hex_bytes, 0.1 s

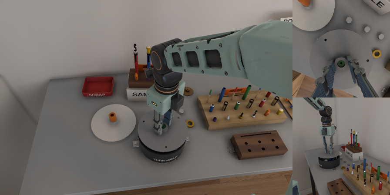R 44 583 387, -1 100 1, 67 0 74, 33. Base. Camera 695, -1 76 65, 100 2 0

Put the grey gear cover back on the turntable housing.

80180481C800800800D4E800800800
